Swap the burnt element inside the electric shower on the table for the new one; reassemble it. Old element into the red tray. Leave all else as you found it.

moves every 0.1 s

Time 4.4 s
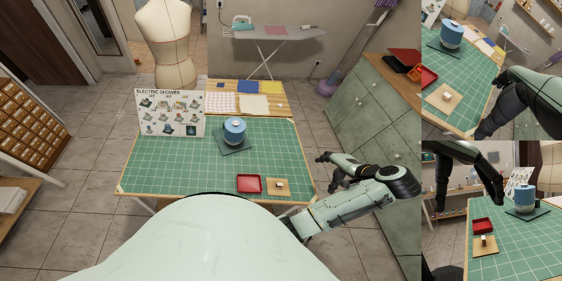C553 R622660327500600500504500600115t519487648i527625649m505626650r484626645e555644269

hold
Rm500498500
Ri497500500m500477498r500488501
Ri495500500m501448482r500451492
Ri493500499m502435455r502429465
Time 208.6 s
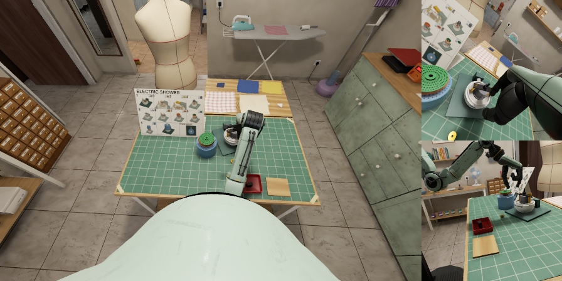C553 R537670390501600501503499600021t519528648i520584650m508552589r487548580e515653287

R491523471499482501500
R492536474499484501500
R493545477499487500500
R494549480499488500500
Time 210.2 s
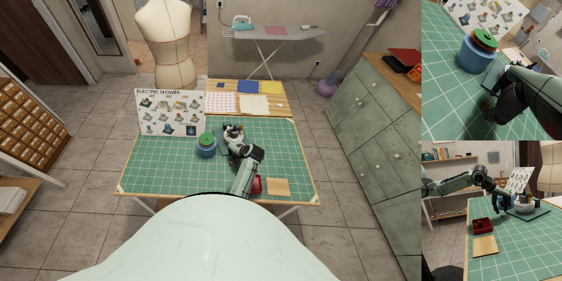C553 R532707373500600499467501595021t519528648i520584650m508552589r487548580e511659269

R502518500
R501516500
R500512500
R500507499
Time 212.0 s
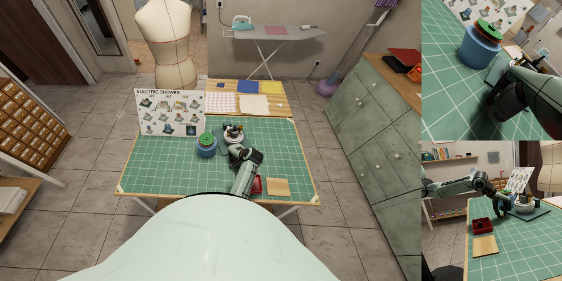C553 R532713373500600500468500595010t520535649i521576651m508552589r487548580e511659268

Rt501513497i502487496m500500496r500500496
R500497500t501512497
R500486501t501513497i502487497m500500496r500500497
R500471504500498500500t501509498i501491498m500500496r500500497
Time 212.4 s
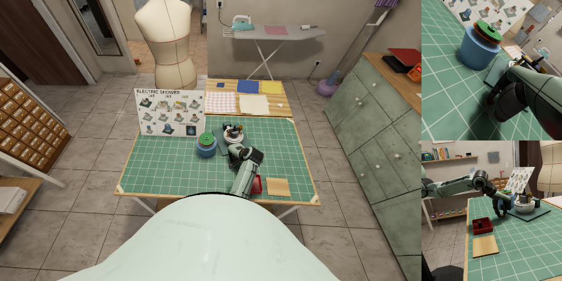C553 R532711373500600500468500595008t519536648i521574650m508552585r487548575e511659268

R498458508500494500500t501505499i501495499r500500497
R498451513500492500500t501507498i500493498m500500496r500501497
R498450516500491500500t501508498i501492498m500500496r500501497
R497450518499489500500t501510497i501490497r500501497
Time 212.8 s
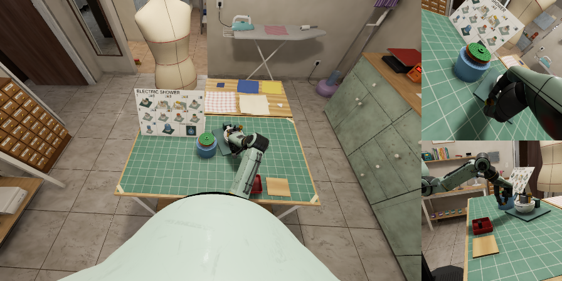C553 R532691378500600501458500591009t519536648i521574651m508553580r487549572e514657277

R496450521499487500500t502511497i502489496m500500497r500501497
R495456524499486501500t502512497i502488496m500501497
R494467526500484501500t502513497i502488496r500501498
R495478528500483500500r500502498
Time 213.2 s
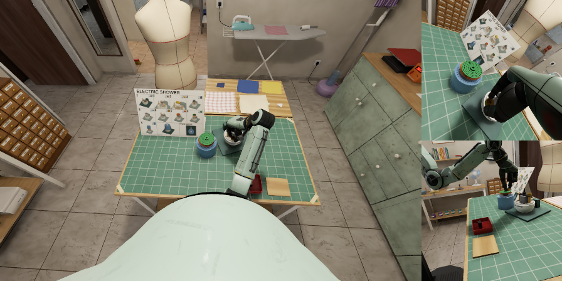C553 R529672388500600500439500579009t519536648i521574650m508553576r487550569e521648294

R495487530500482500500
R494494530500482501500
R495497529500482501500
R496501525500484500500
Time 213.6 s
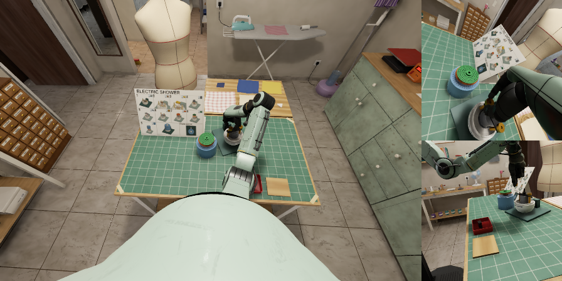C553 R527669401500600499419500559009t519536648i521574650m508554576r487552567e525636311

R496509519501489500500
R497516511501493500500
R499520504
R500518501
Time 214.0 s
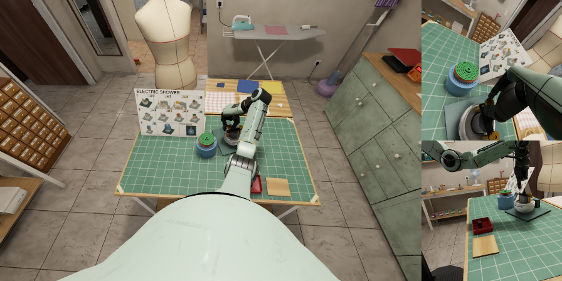C553 R526675407500600499413500548009t519536648i521574650m508554576r487552567e526630317

R500510500t502511497i501490497
Rt502510498i501491498
Rt502506499i501495499
Rm500500501r500499501
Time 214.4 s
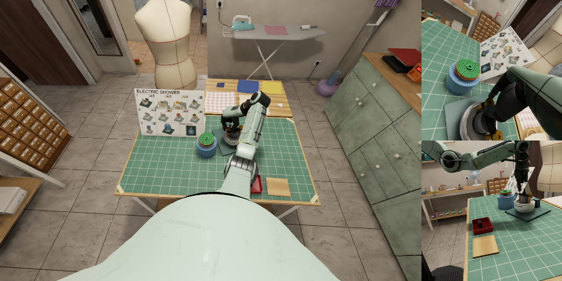C553 R526678407500600500413500549009t520536649i521575650m508554576r487552567e526631317

R500501500t501505499r500499502
R500504500m500500502
R500507500
R500507500
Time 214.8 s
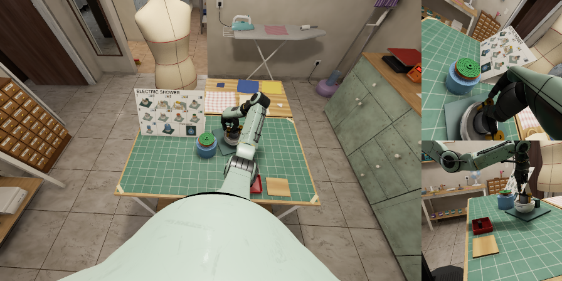C553 R526680407500600500413500549009t520536649i521575650m508553578r487551569e526631317

R500506499500506500500
R500503500500520500500
R500501500500532500500t500507498m500500501r500499501
R500501500501536499500t500508498i500492498m500500499
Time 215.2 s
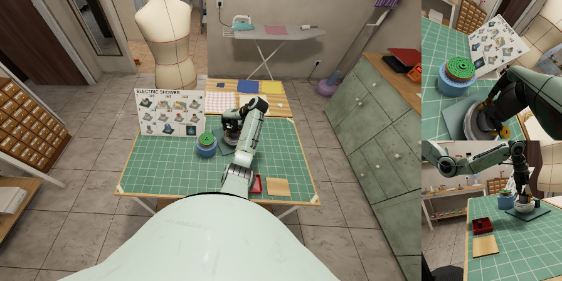C553 R526681407500600499429500571009t520536649i522574650m508554578r487551569e523638310

R500501500501537499500t502509498i501491498r500500499
R500500500500533500500t502510497i501490497
R500500500500519500500t503512497i502489497m500500499r500501498
Ri501488496
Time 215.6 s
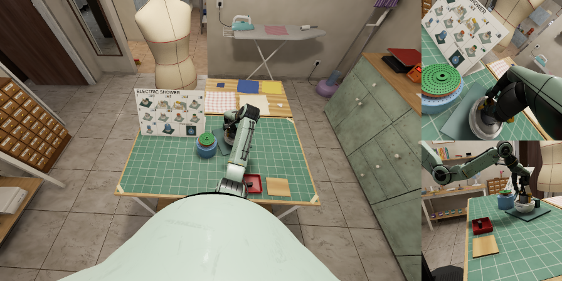C553 R526681407500600500467500594008t519537648i521574650m508554577r487551568e517645301

Rt503512497
Rm500501499
R500500500t502509498i501492498m500500499
Rt500503499i500498499m500499500
Rt500499500i500501500m500499501
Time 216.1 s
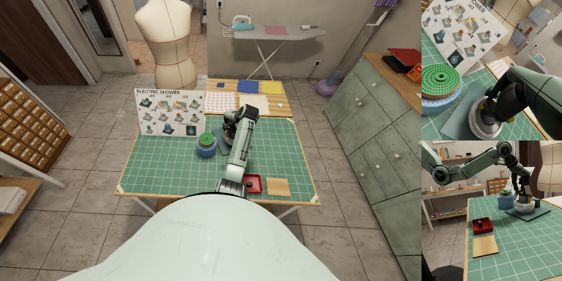C553 R526681407500600500467500594009t519536648i521574650m508553576r487551568e517646301

hold
Rt500499500i500501500
R502498499t500499500i500501500
R504496498t500497500i499503500
R506495498t500493500i499508500m500500502r500499504
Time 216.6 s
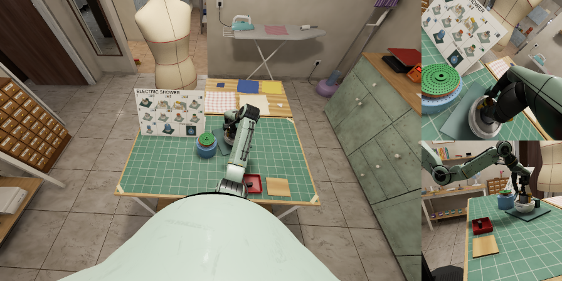C553 R527680407500600500467500594012t519534648i521577650m508553577r487551568e517646301

R508496496t500490500i498512499m500500505r500499506
R510497494t500493500m500499505r500499506
R511499491i500504500m500497506r500499507
R511499487m500500507r500499506
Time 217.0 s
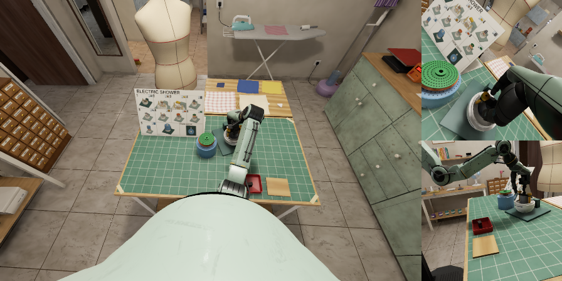C553 R531679404500600500467500594026t519525648i519589650m508552582r487550575e519646300

R510500484i500498500m500501507r500499505
R504501483t501500500
R496502485r500499501
R490502490
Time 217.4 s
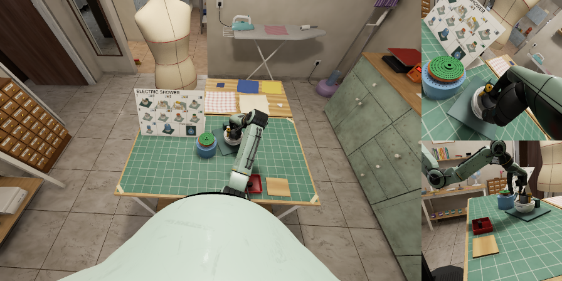C553 R533679397500600500467500594026t519525648i519587650m508553589r487549579e518649294

R486501495t500501500
R484502499
R485502503i500502501
R488501507
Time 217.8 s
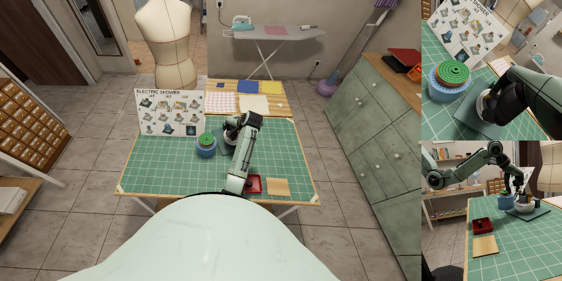C553 R527679396500600500467500595023t520526648i520583649m508553589r487548580e516650293

R491501511i500505501
R496501514i499508501
R501501515i498510501
R507501514i498510501
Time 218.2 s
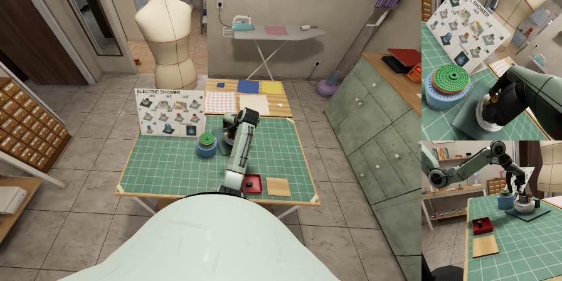C553 R525679401500600500467500594023t520526648i521584650m508553589r487548580e516649296

R512501511i497508501
R516500507
R517498502i499500500
R516497493i501496499
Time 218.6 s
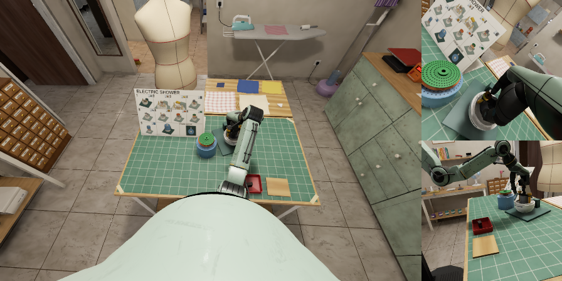C553 R530679404500600499467500594027t520526648i519592651m508553589r487548580e518646299

R511498486i501495499
R504501483
R496502485
R490502490
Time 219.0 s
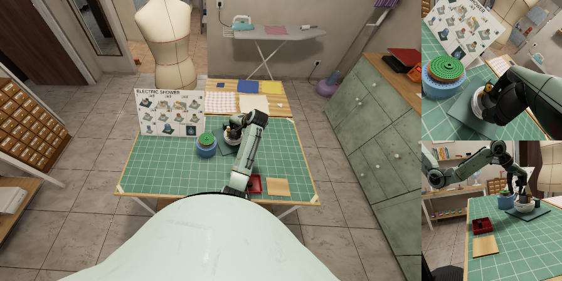C553 R533679397500600500467500594025t520526648i520588650m508553589r487548580e518649294

R486501495i500499500
R484502499
R485502503
R487501507i500503501
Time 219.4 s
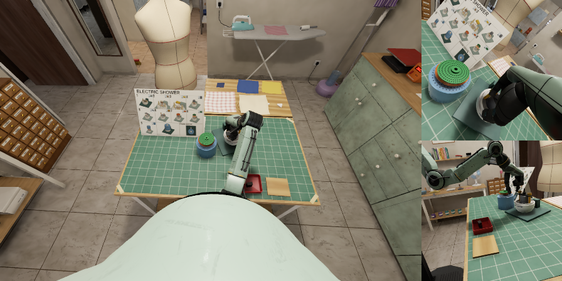C553 R527679397500600500467500595023t520526648i520583649m508553589r487548580e516650293

R490501511i499505501
R496501514
R502501515i499509501
R508501513i498509501
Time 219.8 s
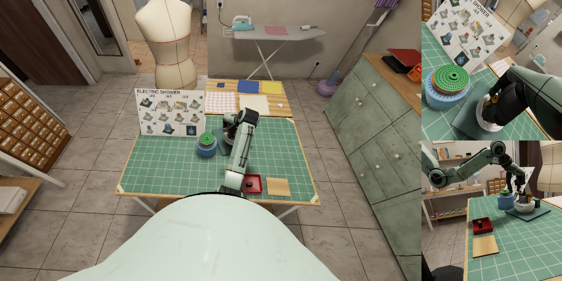C553 R525679401500600500467500594023t520526648i521584650m508553589r487548580e516649297

R512501510i498508501
R516500507
R517499502
R516497493i500497499
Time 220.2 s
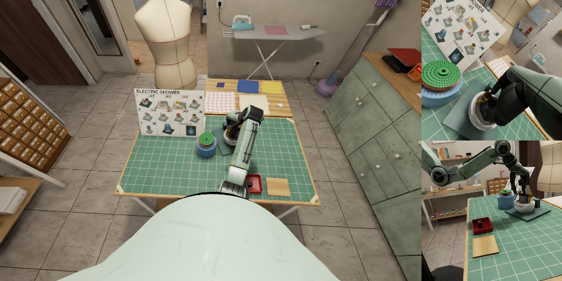C553 R530680404500600500467500594027t520526648i519592651m508553589r487548580e518646299

R512498486i501495499
R504501484
R495502485
R489502490
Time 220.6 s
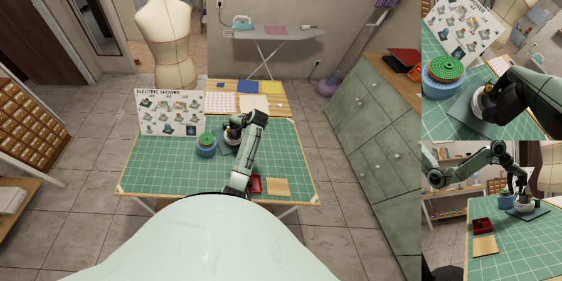C553 R533679397500600500467500595025t520526648i520588650m508553589r487548580e518649294

R486502495i500499500
R485502499
R485502502
R487501507
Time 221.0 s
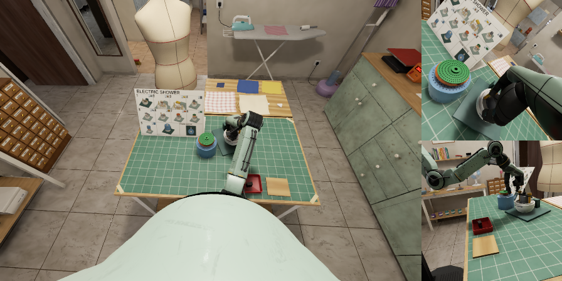C553 R527680396500600500467500595023t520526648i520583649m508553589r487548580e516650293

R490501511i499504501
R496501514i499507501
R502501515i499509502
R507501514i498509501
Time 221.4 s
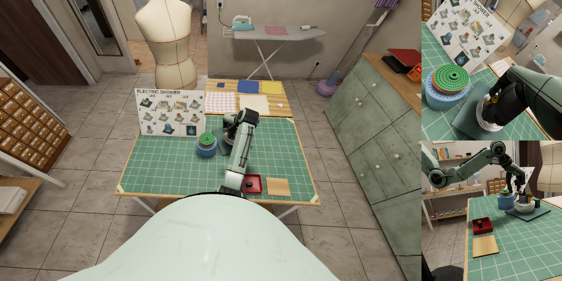C553 R525680401500600500467500594023t520526648i521584650m508553589r487548580e516649296

R512501511i498508501
R516500507i498504500
R518498502
R516497493i500498500
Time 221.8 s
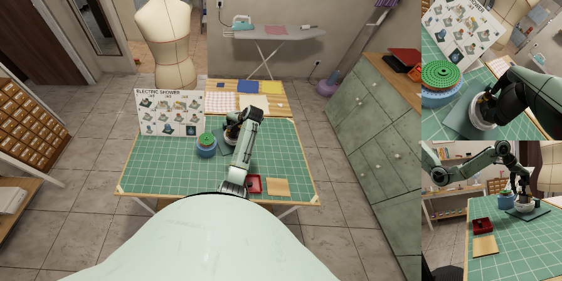C553 R530680404500600500467500594027t520526648i519591650m508553589r487548580e518646299

R511498486i501496499
R503501483
R496502485i500497499
R490502490i500498500
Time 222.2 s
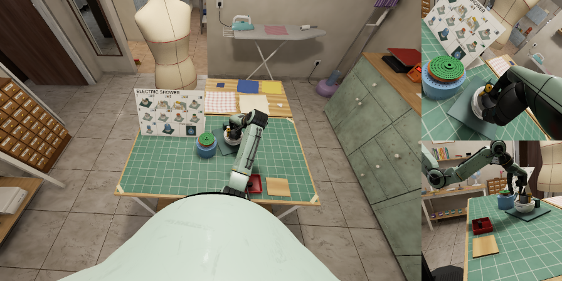C553 R533679397500600500467500594025t520526648i520588650m508553589r487548580e518649294

R486502495
R484502499
R485502502i500502501
R488501507
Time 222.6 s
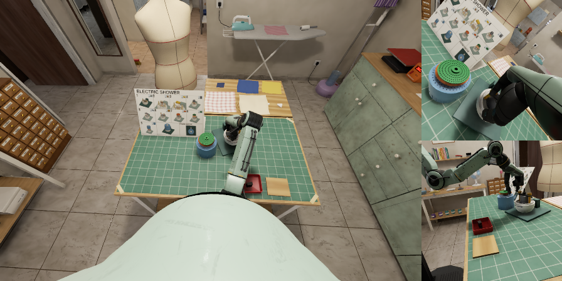C553 R527680396500600500467500595023t520526648i520583649m508553589r487548580e516650292

R491501511i499505501
R496501514i499507501
R501501515i498510501
R507501514i498510501
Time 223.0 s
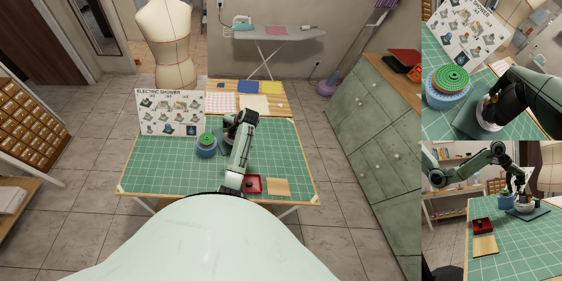C553 R525680401500600500467500594023t520526648i521583650m508553589r487548580e516649296

R511501511i498509501
hold
R503500501i499501500
Ri500496499
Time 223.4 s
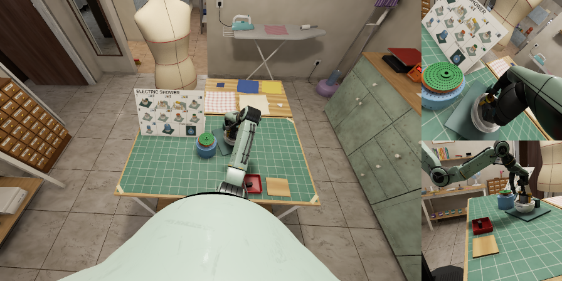C553 R527680403500600500467500594027t520526648i519592651m508553589r487548580e517647298

hold
Ri501495499
hold
R505500501i501496500
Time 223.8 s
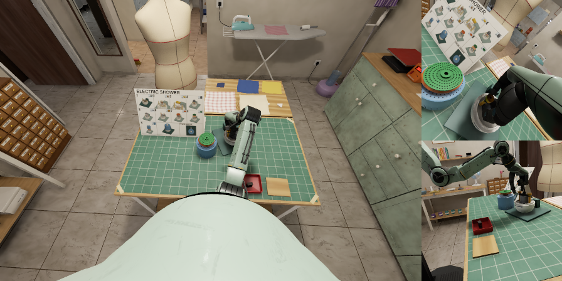C553 R527680404500600500467500594026t519526648i519589650m508553589r487548580e517647298

R511498502i500496500
R515498497
R515499488i500496500
R508500484
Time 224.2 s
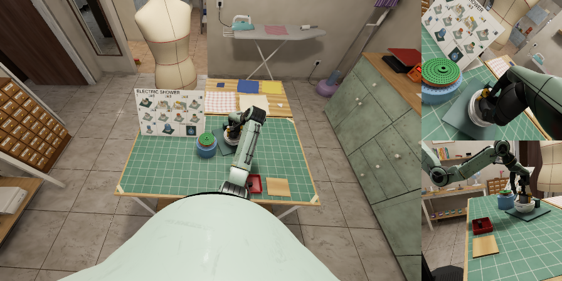C553 R533679402500600500467500594024t519526648i520586650m508553589r487548580e519647297

R500501483i500499500
R492502487i500501500
R487501493i500502500
R485501497i500502500
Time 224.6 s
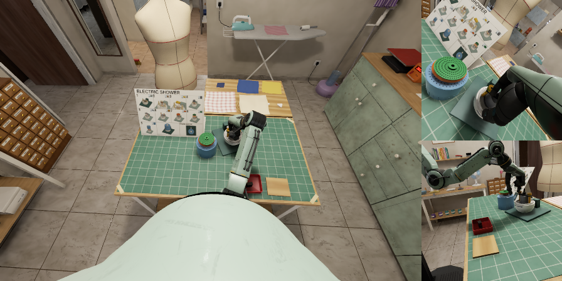C553 R530680396500600500467500595024t519526648i520584650m508553589r487548580e517650293

R485502501
R488501505i499503500
R490501509i499505501
R493501513
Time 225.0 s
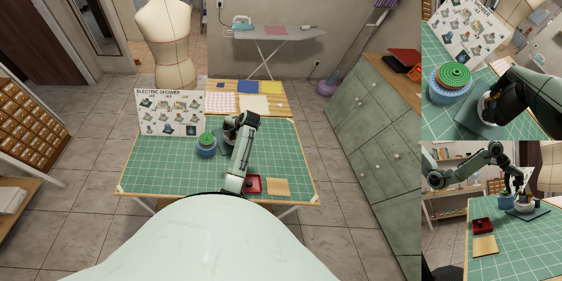C553 R525680398500600500467500594022t520526648i520581649m508553589r487548580e515650294

R498501515i499508501
R505501514i499508501
R510501511i498508501
R514500508
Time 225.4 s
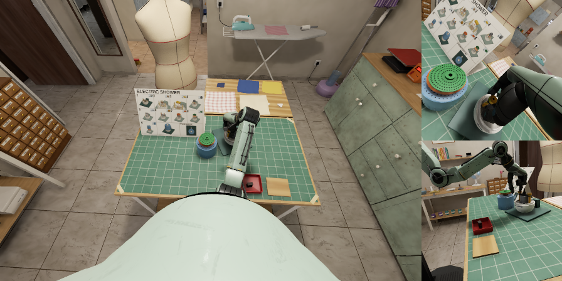C553 R526680403500600500467500594026t520526648i520590650m508553589r487548580e517648297

R517498505i499501500
R516497498i500497499
R514498489i501496499
R508500484i501496499
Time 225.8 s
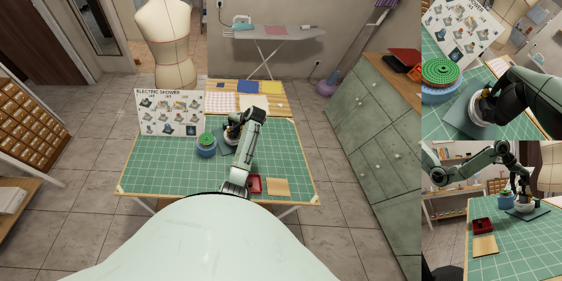C553 R532679402500600500467500594026t520526648i519589650m508553589r487548580e519647298

R500501484i500498500
R492502487
R488502492
R485502497i500499500
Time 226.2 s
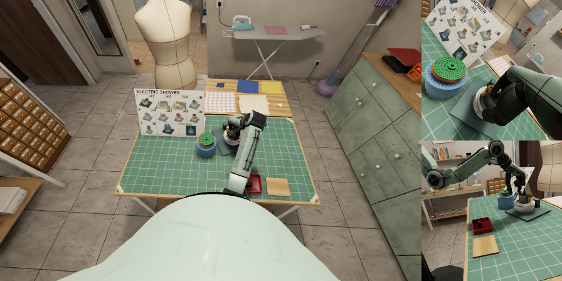C553 R531680396500600501468500595024t519526648i519586650m508553589r487548580e517650293

R484502501
R486502505
R488502509i500503501
R493501512i499506501
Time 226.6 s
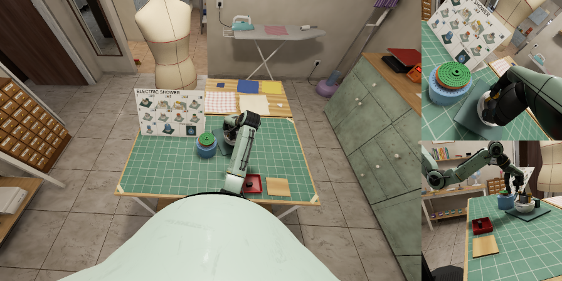C553 R525680398500600500467500594022t519526648i520581649m508553589r487548580e515650293

R499501514
R504501515i498509501
R509501512
R514500508i498506501
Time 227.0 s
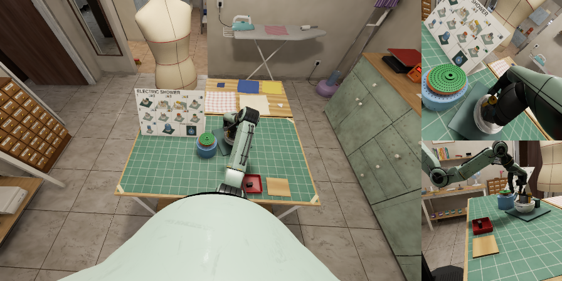C553 R526680403500600500467500594026t520526648i519590650m508553589r487548580e517648297

R517498505
R517497498i500499500
R514498489i501496499
R507500484i501495499
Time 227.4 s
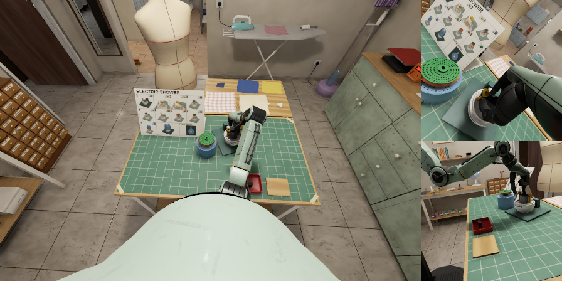C553 R533679402500600500467500594027t520526648i519590650m508553589r487548580e519647298

R500502484
R492502487
R488501492
R484502497
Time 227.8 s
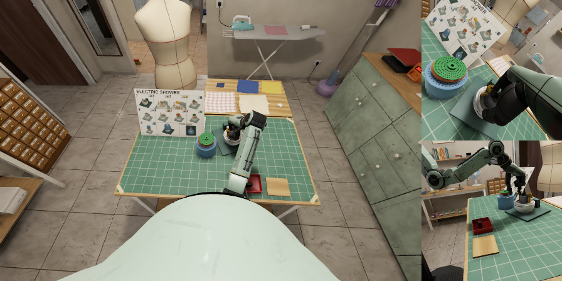C553 R531680396500600500468500595024t519526648i520586650m508553589r487548580e517650293

R484502501
R486502505
R488502509
R493501513i499505501
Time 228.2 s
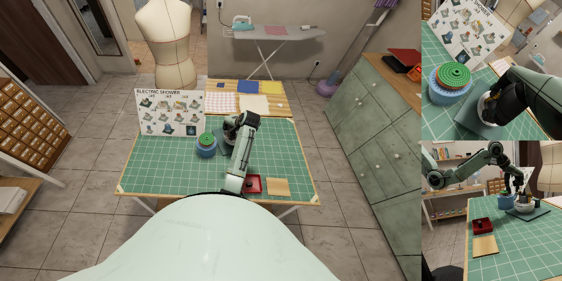C553 R525680398500600500467500594022t519526648i520582649m508553589r487548580e515650293

R499501515i499507501
R504501514i498508501
R509501511i498508501
R509500507
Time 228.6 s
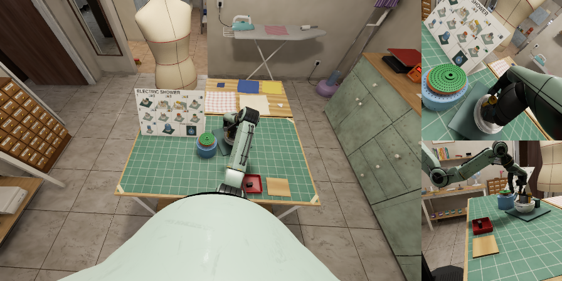C553 R526680403500600500467500594026t520526648i519589650m508553589r487548580e517648297

R505500503
Ri500498500
Ri501496499
hold
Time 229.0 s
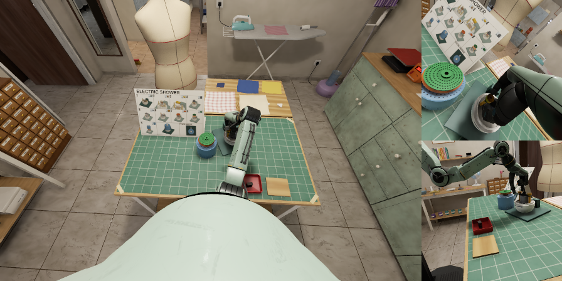C553 R527680404500600500467500594026t520526648i519590650m508553589r487548580e517647298

R505500501i501496499
R513499501i500497500
R517498496i500496500
R515498489
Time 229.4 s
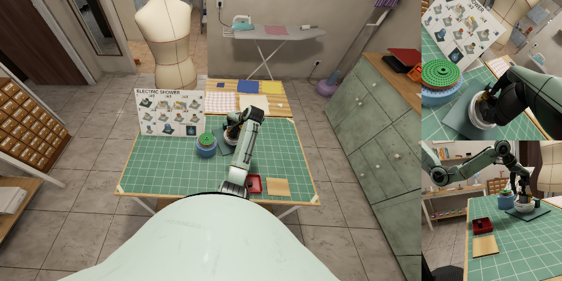C553 R531680403500600500467500594025t520526648i520588650m508553589r487548580e519647298

R508500484i500497500
R499502483i499500500
R492502487
R488501493i500501500
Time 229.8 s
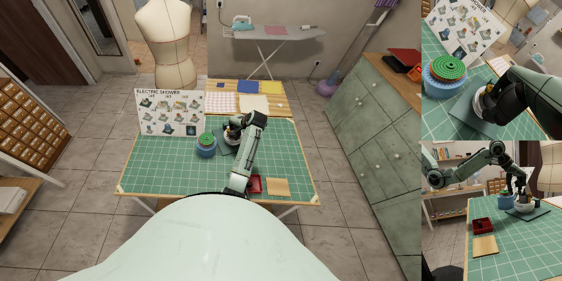C553 R532680397500600500467500595024t519526648i520586650m508553589r487548580e518650293

R485501497i500501500
R485501501
R487501505i500503500
R489501509
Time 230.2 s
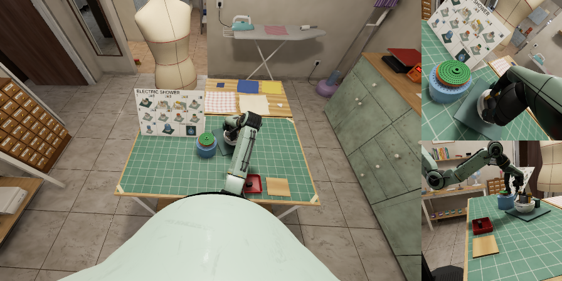C553 R526680397500600500467500594023t520526648i520583649m508553589r487548580e516650293

R494501513i499505501
R499501514i499507501
R504501514i498508502
R510501512i498508501
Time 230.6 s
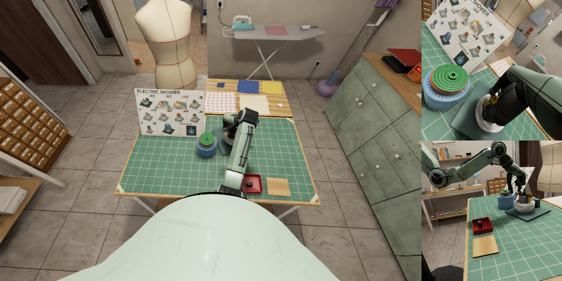C553 R525680402500600500467500594024t520526648i520586650m508553589r487548580e516648297

R514500508i498505501
R517498504
R517497497i499499500
R515498489i500496499
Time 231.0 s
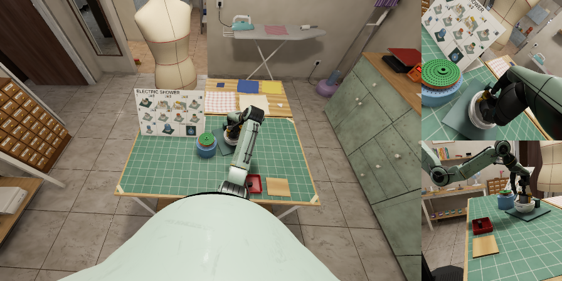C553 R531680403500600500467500594027t520526648i519592651m508553589r487548580e519647298

R508500484i501496499
R499502484i501496499
R492502487
R488501492
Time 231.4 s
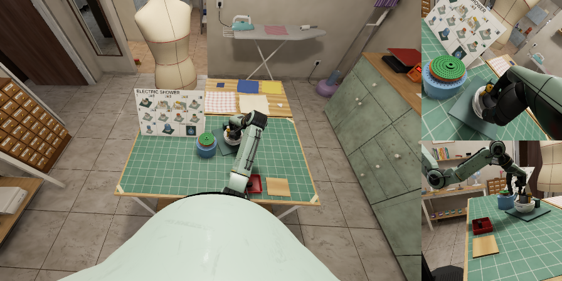C553 R532680397500600500467500595025t519526648i519587650m508553589r487548580e518650293

R485502497
R484502501
R489498502
R495494502i499503501
